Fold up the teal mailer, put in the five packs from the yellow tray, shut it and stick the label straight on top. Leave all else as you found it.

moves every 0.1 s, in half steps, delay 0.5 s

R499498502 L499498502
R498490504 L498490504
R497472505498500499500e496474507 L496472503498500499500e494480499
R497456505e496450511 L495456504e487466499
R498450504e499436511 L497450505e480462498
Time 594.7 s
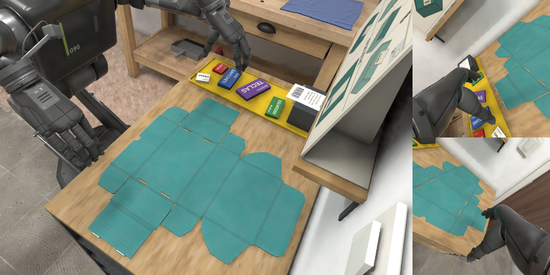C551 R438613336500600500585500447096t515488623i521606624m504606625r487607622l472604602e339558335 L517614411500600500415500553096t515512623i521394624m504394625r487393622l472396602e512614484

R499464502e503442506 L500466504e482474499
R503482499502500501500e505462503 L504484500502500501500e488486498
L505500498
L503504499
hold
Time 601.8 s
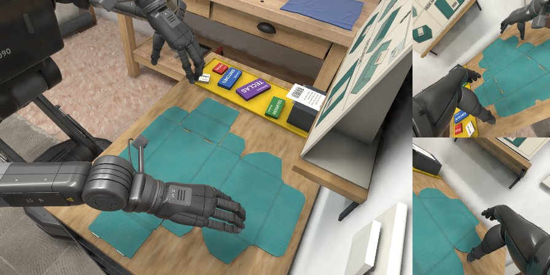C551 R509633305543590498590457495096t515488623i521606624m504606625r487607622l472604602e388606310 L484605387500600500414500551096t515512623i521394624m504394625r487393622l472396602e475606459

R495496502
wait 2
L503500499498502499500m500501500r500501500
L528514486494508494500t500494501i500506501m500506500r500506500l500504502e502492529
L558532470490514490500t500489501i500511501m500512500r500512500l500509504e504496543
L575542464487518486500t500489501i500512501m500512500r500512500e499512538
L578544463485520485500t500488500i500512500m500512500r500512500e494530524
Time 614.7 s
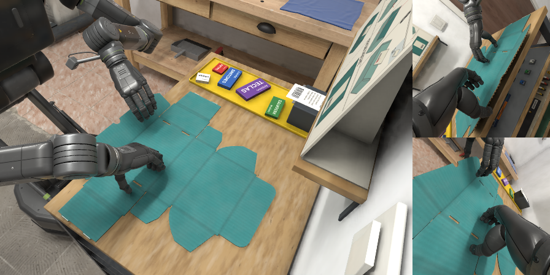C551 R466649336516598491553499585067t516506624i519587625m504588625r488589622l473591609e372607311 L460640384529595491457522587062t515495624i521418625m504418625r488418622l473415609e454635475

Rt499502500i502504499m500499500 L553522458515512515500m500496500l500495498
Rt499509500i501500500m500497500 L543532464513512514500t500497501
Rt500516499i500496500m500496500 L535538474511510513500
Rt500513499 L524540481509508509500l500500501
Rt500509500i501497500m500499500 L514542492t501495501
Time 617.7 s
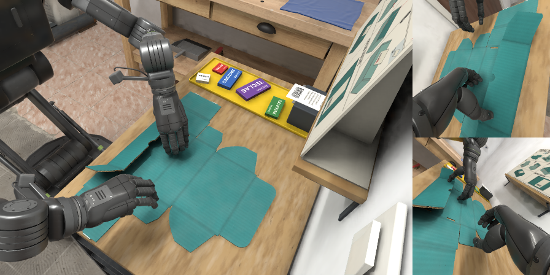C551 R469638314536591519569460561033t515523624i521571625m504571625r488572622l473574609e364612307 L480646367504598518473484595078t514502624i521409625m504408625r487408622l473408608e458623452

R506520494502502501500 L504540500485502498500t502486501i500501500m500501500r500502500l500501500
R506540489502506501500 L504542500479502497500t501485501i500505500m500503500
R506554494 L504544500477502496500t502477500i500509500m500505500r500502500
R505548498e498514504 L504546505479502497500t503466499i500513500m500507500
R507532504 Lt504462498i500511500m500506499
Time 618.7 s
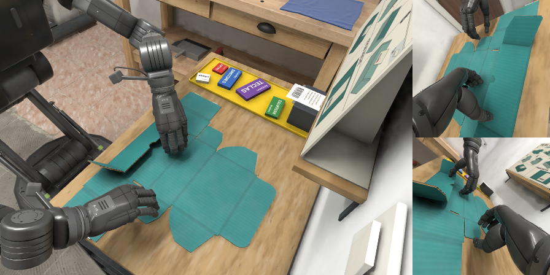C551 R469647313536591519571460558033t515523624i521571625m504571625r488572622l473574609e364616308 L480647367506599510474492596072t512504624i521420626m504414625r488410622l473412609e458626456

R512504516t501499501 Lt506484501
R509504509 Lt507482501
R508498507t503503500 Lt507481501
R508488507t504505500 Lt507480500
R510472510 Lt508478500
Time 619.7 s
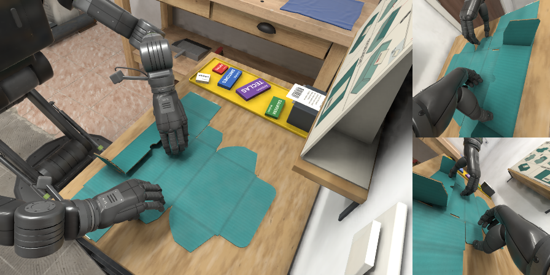C551 R472645316536592518571461559040t512516625i521571625m504571625r488572622l473574609e366614309 L481647367507599509473493596078t513503624i521411626m504410625r488410622l473412609e458626456

R538500555t507516498 Lt508473498
R540518556t508513498e525504516 Lt509473498
R537530548t506503500e521508516 Lt509472498e492526527
R532530541t503496502
R526534535t501493503 Lt507472498
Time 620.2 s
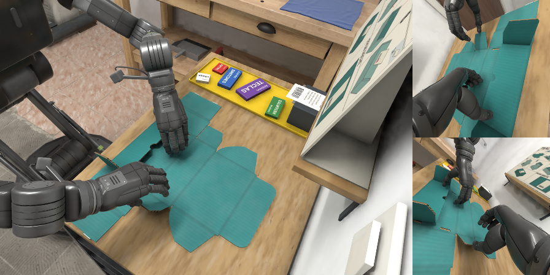C551 R475634322536592517571461559039t512517624i521571625m504571625r488572622l473574609e369609310 L481647367507599509474493596075t513501624i521411626m504410625r488410622l473412609e457626456

R521538528t500491503
R519544520t499489502 Lt507471498
R513536509t498487502
R500494488t496487502 Lt507470498
R487442470
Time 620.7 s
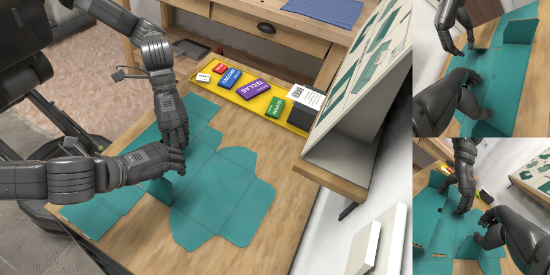C551 R483637334536592518571461559022t520534622i521571625m504571625r488572622l473574609e376611314 L481647368506599509473493596074t515499624i521411626m504410625r488410622l473412609e458626457

R478416453t497495500 Lt507469498
R471428450t498501499e472462468
R451458443502500501500t499503499e451478461 Lt508468498
R430488441505500503500
R417504438t500502500
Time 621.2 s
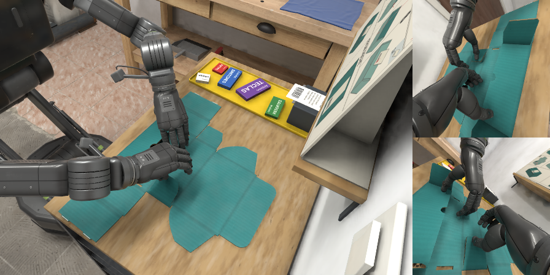C551 R485640337536591518571460559035t517521625i521571625m504571625r488572622l473574609e376612315 L481647368506599509474493596074t515500624i521411626m504410625r488410622l473411609e458626457

R416508440505502503500
R416512440505502503500t500501500
R417520443507500504500e420508476 Lt508468498
R422536450e421510482
R425552458505500503500
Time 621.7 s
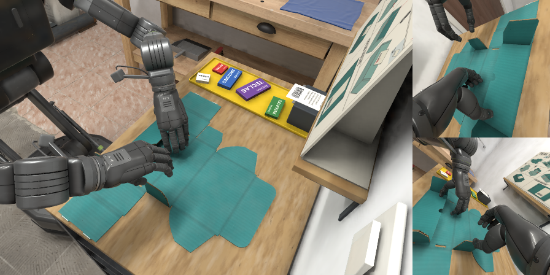C551 R471628324536591519571460558035t515521624i521571625m504571625r488572622l473574609e362608305 L481647368506599509474493596074t515500624i521411626m504410625r488410622l473411609e458626457

R428564465505500503500
R436566467505500503500
R461562480
R488554493
R506534501501500503500 Lt508469498
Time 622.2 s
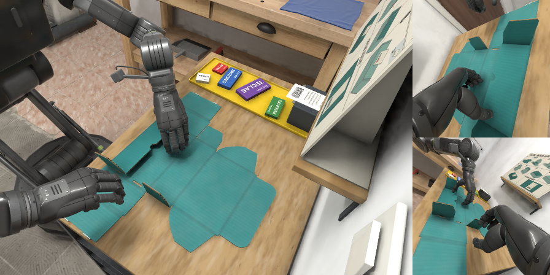C551 R449632311535591522572458556034t515522624i521571625m504571625r488572622l473574609e342611300 L481647367506599509474493596074t514500624i521411626m504410625r488410622l473411609e458626457

R511514504
R513502509
R514502512
R516502516
R517504519t501505499
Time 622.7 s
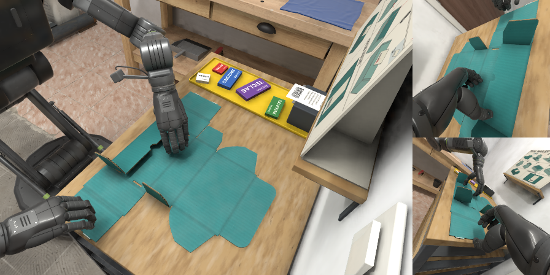C551 R437647306534591525573458554034t515522624i521571625m504571625r488572622l473574609e333617300 L481647367507599509474493596074t514500624i521411626m504410625r488410622l473411609e458626457

hold
R510504510t504512499
R510494508t505515499
R511482509t506517499 Lt509470499
R514466512t506519498e500484496
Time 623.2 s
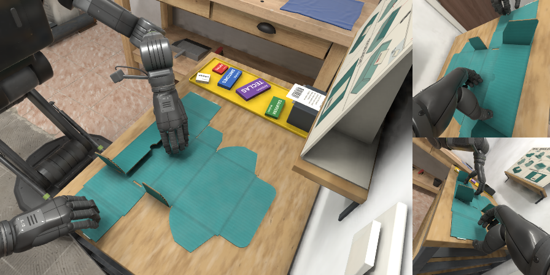C551 R439647308534591524573458554041t513515625i521571625m504571625r488572622l473574609e334616300 L481647367507599509474493596074t514500624i521411626m504410625r488410622l473410609e458626457

R513458514t503511499e501480494
R515456515t499497500e505480496
R520456522t498493501e511484497
R527462533e517486498
R531470540
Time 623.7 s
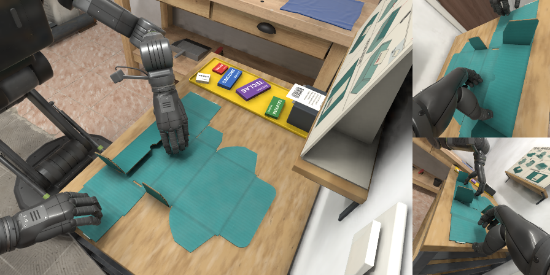C551 R440644310533591525573458554033t515523624i521571625m504571625r488572622l473574609e335615300 L481647367506599509474493596075t514501624i521411626m504410625r488410622l473410609e458626457

R533480543
R530486537
R501488494
R479482454497498501500t500496500i500504500m500503500r500503500l500503500
R505472478485490506500t500491500i500509500m500509500r500509500l500509500
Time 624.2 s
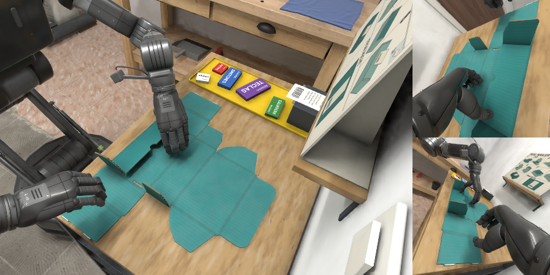C551 R443634315534591525573458554032t515523624i521571625m504571625r488572622l473574609e337611299 L481647367507599509474493596075t514501624i521411626m504410625r488410622l473410609e458626457

R553466536470478513500t500486500i500514500m500514500r500513500l500514500
R586474580459472516500t500486500i500514500m500514500r500513500l500513499e626446524
R590488586456472517500r500509500e628444537 Lt510468499
R582516584459472516500l500503499e620456548 Lt509468498
R571542578462472515500l500501500
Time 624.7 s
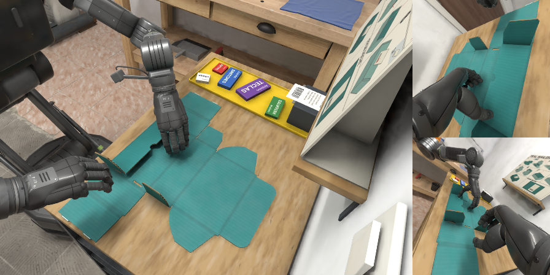C551 R444628316533591524573459555037t515521624i521573625m504573625r488573622l473575610e341609299 L481647367506599509474493596075t514501624i521411626m504410625r488410622l473410609e458626457

R545568550474482511500l500499500
R520578518l500500501
R504558497
hold
hold
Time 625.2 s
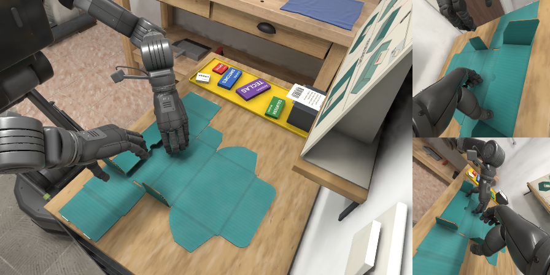C551 R463626334517599497559492580067t515506624i521588625m504588625r488588622l472590609e372598309 L481647367506599509474493596075t515501624i521411626m504410625r488410622l473410609e458626457

hold
R505504496
hold
R505508496
R504534497 Lt508470498
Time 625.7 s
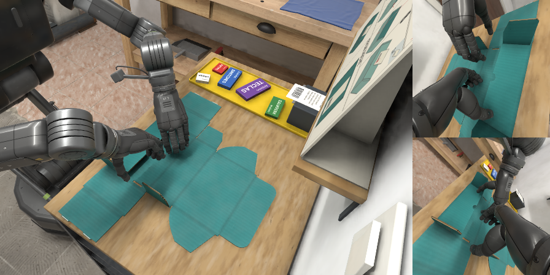C551 R466638338514598490555501583068t515505624i521588625m504588625r488589622l473589609e374602311 L481647367506599509474493596074t515500624i521411626m504410625r488410622l473410609e458626457

R504566497
R504570497
R504548497e497516501
R504532497
R504534497
R504534497 Lt508471499
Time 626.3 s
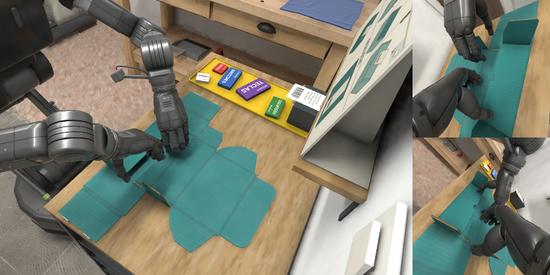C551 R466640338514598490555500583068t515505624i521588625m504588625r488589622l473589609e374603311 L481647367506599509474493596074t515500624i521411626m504410625r488410622l473410609e458626457

Ri501501501
R503534495
Ri502502501
Rt501502501i502503501
L504530500493502505500t509473500i500498500m500498501r500498500l499496499
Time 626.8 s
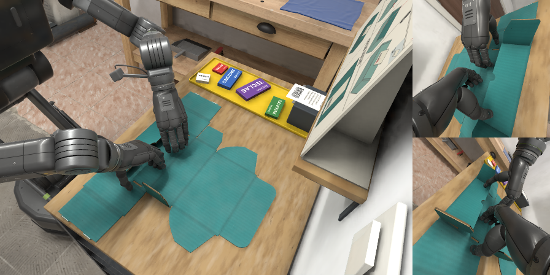C551 R466649338516598491555499583068t515504624i520587625m504588625r488589622l473589609e373607311 L480646368507599509474493596074t514500624i521411626m504410625r488410622l473410609e458625456

Rt501502501 L503492506500504516500m500498500
Ri502504500 L498454512498506517500t509475500i500498500
Rt500503500 L484426521484504507500
Ri501505500 L471416541472498496500t500496499
Rt498504500i500505500 L463416559459492491500t497504500
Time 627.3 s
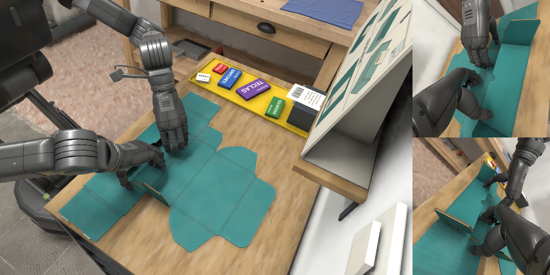C551 R466649338516598491555498583068t515504624i520587626m504588625r488589622l473589609e373607311 L480646367506599509474493596075t514501624i521411626m504410625r488410622l473410609e458625456

Ri500505500 L468424567456486489500t494514501
Rt497503500i500505500 L479444571457478487500t494519501
Ri500505500 L490466559467478489500t495516500
Ri500505500 L496488532482486495500t497510499
hold
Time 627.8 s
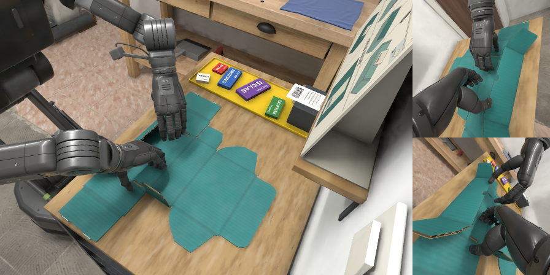C551 R466649338515598492555498583068t517505624i522587625m504588625r488589622l473589609e373607311 L476632373501600500476500597053t523476624i521409626m504408625r487408622l472406607e460624465

Ri500506500
Rt498504500
L505502498
Rt497504501i500506500
L503512506502498501500t500499500i500501500m500501500r500501500l500501501
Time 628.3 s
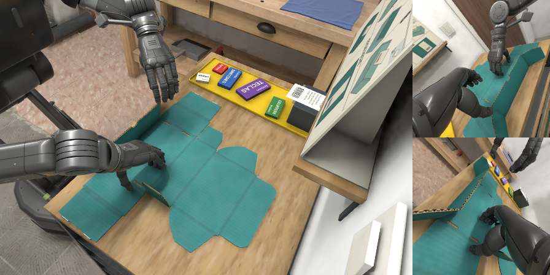C551 R466649338516598492555498583068t516505624i521587625m504588625r488589622l473589609e373607311 L472621385511596473464529589073t516497625i521408626m504408625r487408622l472406607e457630481

Ri500507500 L500536521505494503500
Rt497504500 L501560528505494503500
Rt498501500i500504500 L499576522
Rt499504500i500499500m500499500 L511572517502506501500t500494500i500504500m500505500r500505500l500505501
Rt500508500i500496500m500497500 L531546522502522501500i500510500m500510500r500510500l500505501
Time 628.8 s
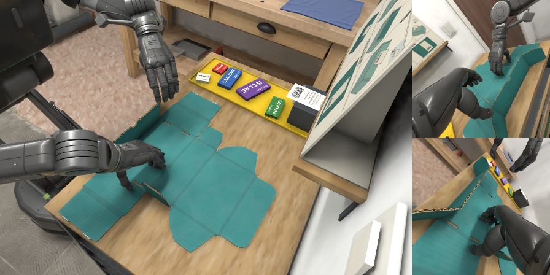C551 R466649338515598492555499583068t515505624i521587625m504588625r488589622l473589609e373607311 L472621385511596474464528589074t515498624i521408626m504408625r487408622l472406607e457630481

Rt500509500i500496500 L552522517500534500500t500494500m500505500r500505500l500504500
Rt500509500i500497500 L562514495499538502500t499495500i500504500m500505500r500505500l500499499
Rt500507500i500499501m500501500 L558514470499538502500t499495500i500502500m500503500r500503500l499497498
Rt500506500 L546516450500536500500t499493500i500503500m500502500r500507500l499502498
Rt500505500i500500501 L527516439500536500500t500484498i500509499m500504499r500505500l499503498
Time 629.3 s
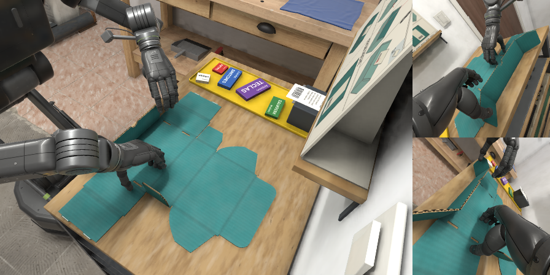C551 R466649338515598491555499583068t515504625i521586625m504587625r488589622l473589609e373607311 L474637392509597477466525591064t516493624i521413626m504414625r488413622l473415610e452636491

Ri502501500m500501500 L508516431500534500500t501471496i500513498m500506499
Rt500498500i502503500 L483508431500532500500t500473498i500508499m500504500
Rt500497500i504508501m500501500 L454492438498528499500t499493501i500493501m500498501r500497500l500496500
Rt500497500i505510501m500501500 L433480452496520500500t497496500
Ri506512501 L425484470t496494500
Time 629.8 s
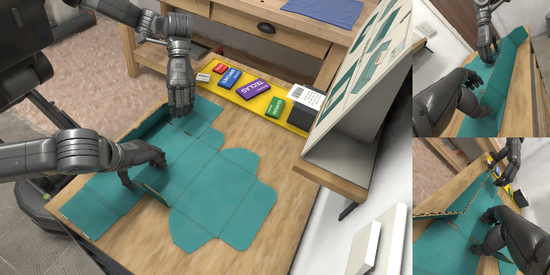C551 R467649339516598492555498583062t515508624i519584625m504587625r488589622l473589609e373607311 L485639386500597475497525597058t516494624i521422625m504419625r488422622l473420610e456631483

Rt499497500i506513501 L430492486t496492499
Ri505513500 L445502497t497493499
Rt500496500i505512500 L463506500500502500500t499498500
Rt500495500 L481506501t501501500
Ri506512500 L504494505t501503501
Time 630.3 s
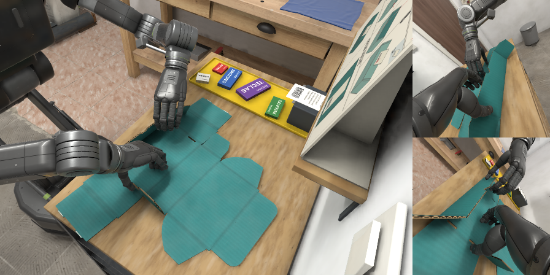C551 R467649338516598491556498583063t515507624i519583625m504588625r488589622l473589609e373607311 L474637374495597475516525595054t516490625i521420626m504420625r488420622l473417609e457631472

Rt500494500 L538476510t501502500
R495536502i505513499 L556450519
Rt500495500i505512499 L544426531
L525424534
Rt501495500 L509456521
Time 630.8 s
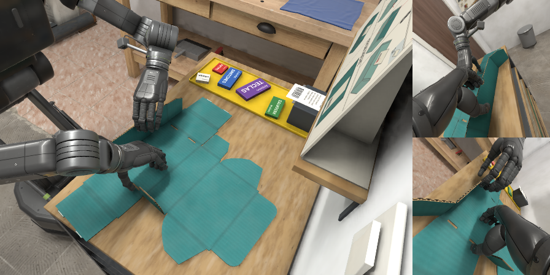C551 R467649338516598491556498583064t515508624i520586625m504588625r488589622l473589609e373607311 L466637374495597475517525595050t514485624i521420626m504420625r488419622l473417609e456633474

L503488506
L501500498
Ri503509499
hold
Rt502496500
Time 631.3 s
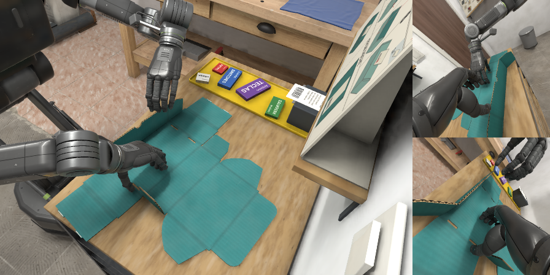C551 R467649338516598491556498583069t514505624i522589626m504588625r488589622l473589609e373607311 L474623380495597475517526595052t515486624i521420626m504420625r488419622l473417609e460625475

L503502499
Ri503508499 L504504497
Rt502497500
Ri502508499
hold
Rt503497500
Ri502507500 L502500501500498500500t500501500i500499500m500499500r500499500l500499500
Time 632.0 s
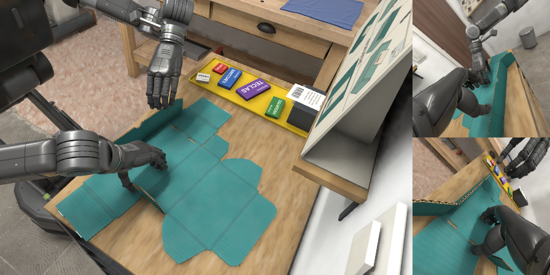C551 R467649338516598491556498583069t514505624i522589625m504588625r488589622l473589609e373607311 L475623380495597475517525595052t515486624i521420626m504420625r488419622l473417609e461625474

Rt503498500 L519500520500486500500t500502500i500498500m500498500r500498500l500498500
L538500546500468500500
Rt504498500 L547518556500456500500
L538544546500454500500
Ri502506500 L522564526500466500500
L510570510
L504572502
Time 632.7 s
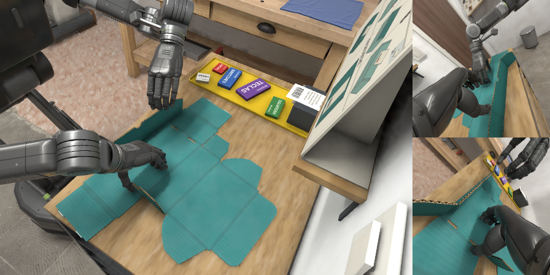C551 R467649338516598491555498583069t514505624i521589625m504588625r488589622l473589609e373607311 L477623382497597475511525596054t515487624i521418626m504418625r487418622l473415609e460625479

Rt505499501 L502574501t500499500i500501500m500501500r500501500l500501500
L511556492500512500500t500496500l500502500
Ri502506500 L527528480500526500500t500499500i500500499l500501500
L535506462500534500500i500501500m500501500l500501500
Rt505500500i502506500 L531502444500536500500i500501500r500501500
